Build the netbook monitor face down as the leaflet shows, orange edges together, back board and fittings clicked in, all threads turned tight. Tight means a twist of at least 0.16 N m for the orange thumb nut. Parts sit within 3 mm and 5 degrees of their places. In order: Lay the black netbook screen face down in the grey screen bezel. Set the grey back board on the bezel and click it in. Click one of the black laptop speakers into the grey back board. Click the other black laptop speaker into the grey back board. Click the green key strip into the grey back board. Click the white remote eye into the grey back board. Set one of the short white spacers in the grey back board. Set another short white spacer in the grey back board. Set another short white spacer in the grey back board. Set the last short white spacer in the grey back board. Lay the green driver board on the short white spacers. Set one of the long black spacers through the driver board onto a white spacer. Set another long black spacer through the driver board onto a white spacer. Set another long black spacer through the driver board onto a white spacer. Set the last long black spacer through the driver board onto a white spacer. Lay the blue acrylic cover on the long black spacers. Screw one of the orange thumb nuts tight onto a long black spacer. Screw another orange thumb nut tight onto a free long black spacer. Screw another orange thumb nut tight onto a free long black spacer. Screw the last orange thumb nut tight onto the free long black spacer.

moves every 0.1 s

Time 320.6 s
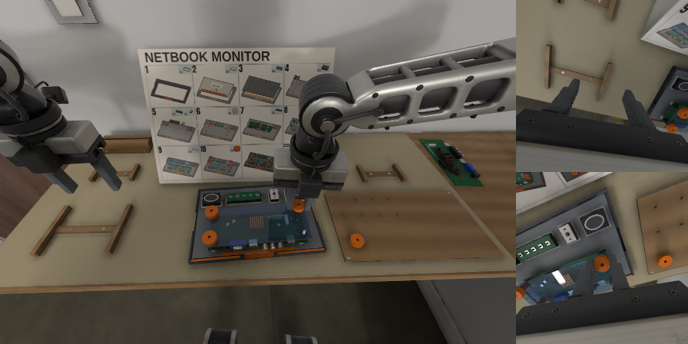C547 R520588306500600500599500488023e589515292 L424577308500600500600500508070e374522256 E504547

R500506500500533500500
R500506500500544500500
R500506500500550500500
R499506500500552500500e496497501
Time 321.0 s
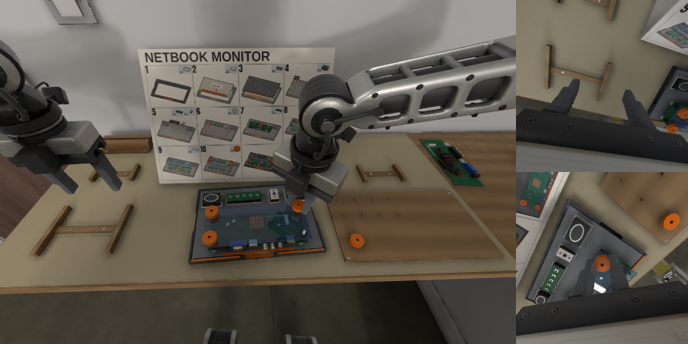C547 R520588306500600501572500431023e588514292 L424577308500600500600500508070e374521256 E504547

R499506500500552500500e495495501
R499506500500552500500e498495500
R499506500500552501500e497497500
R499506500500552501500
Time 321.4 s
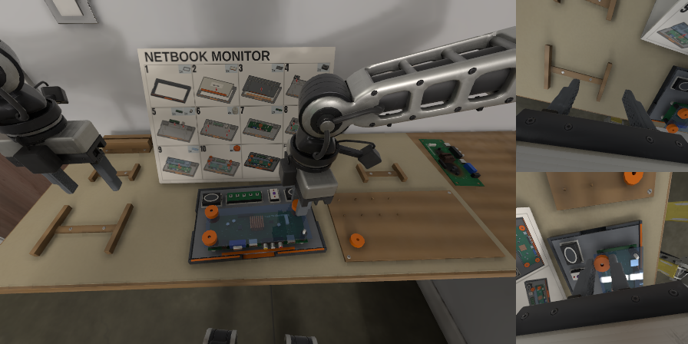C547 R520588306500600500504500400023e587511292 L424576308500600500600500508070e374521256 E504547

R499506500500552501500
R499506501500552500500
R499506501500552500500e496496501
R499506501500552501500e496495500
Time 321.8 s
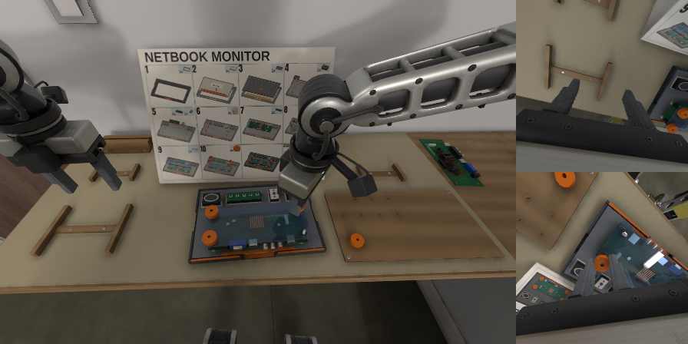C547 R520588306500600500433500425023e586509292 L424576308500600500600500508070e374521256 E504547

R499506501500552501500e496495500
R499506501500552500500
R499506501500548500500
R499506502500539500500
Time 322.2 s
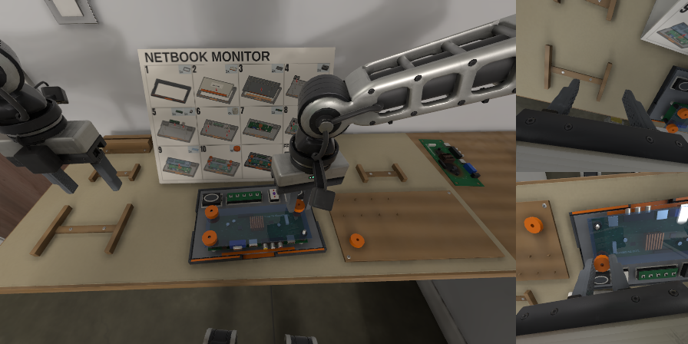C547 R520588306500600500401500487023e585506291 L424576308500600500600500508070e374521256 E504547

R500506502500526500500
R500506502500512500500
R500506501500504500500
hold
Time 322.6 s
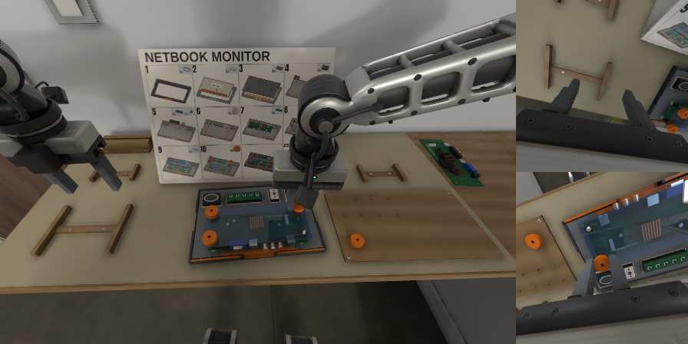C547 R520588306500600500400500504023e585506291 L424576308500600500600500508070e374521256 E504547

hold
R500506502500509500500
R500506502500518500500
R500506502500526500500
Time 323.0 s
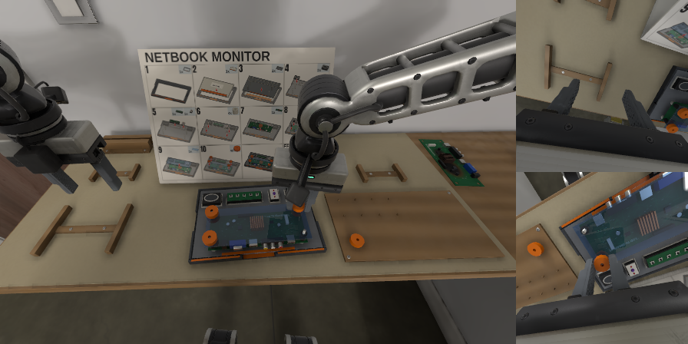C547 R520588306500600500402500520023e585505291 L424576308500600500600500508070e374521257 E504547

R500506501500531500500
R500506501500529500500e496495500
R500506501500523500500
R500506501500514500500
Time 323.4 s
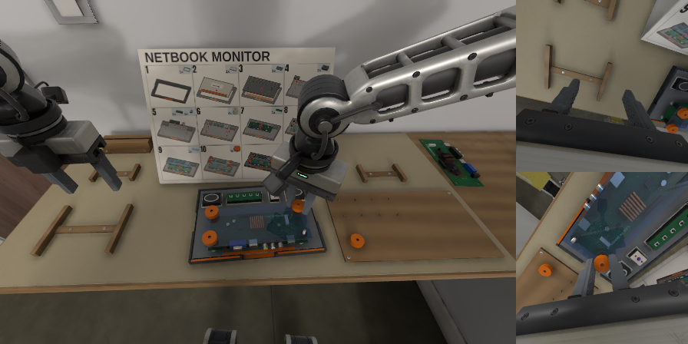C547 R520588306500600500416500554023e584503291 L424576308500600500600500508070e374521256 E504547

hold
hold
R500503501
R500500501500502500510
hold
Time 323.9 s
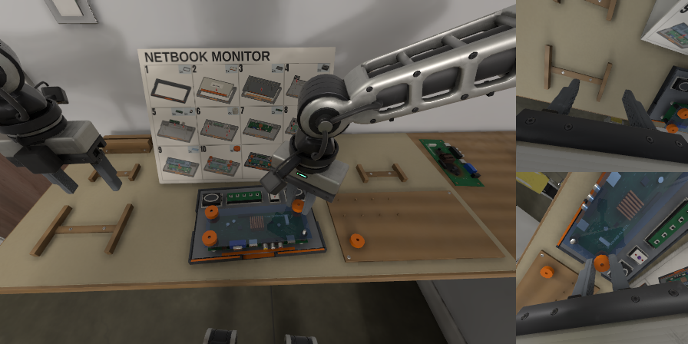C547 R520588306500600500417500556032e584503290 L424577308500600500600500508070e374521256 E504547

hold
R500500500500500500500
hold
hold
R500497500
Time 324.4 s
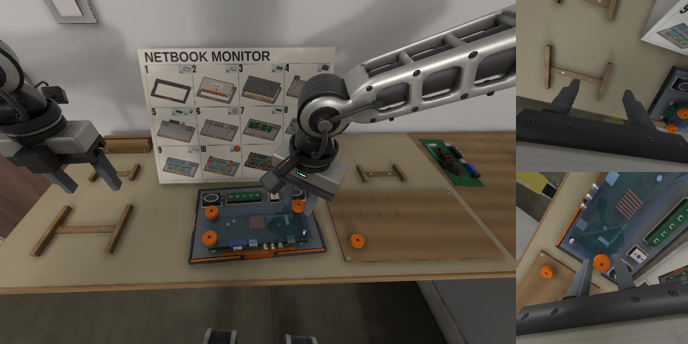C547 R520588306500600500417500556033e584503290 L424576308500600500600500508070e374521256 E504547

R501493500500498500500
R503491499500491500500
R506490497500483500500
R509493496500473500500
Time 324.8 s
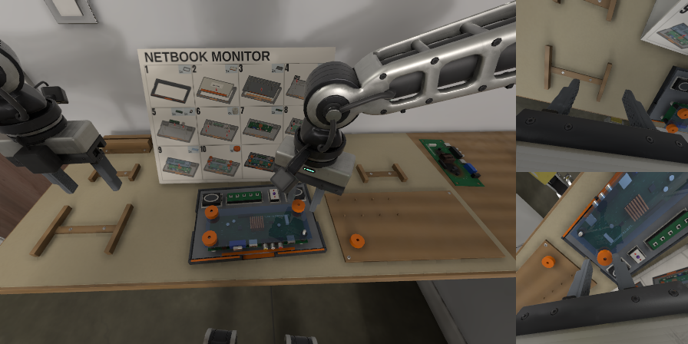C547 R522584305500600500408500540033e586502289 L424576308500600500600500508070e374521256 E504547

R511497495500464500500
R512499494500460500500
R513500494500459500500
R513501494500458500500e514504493
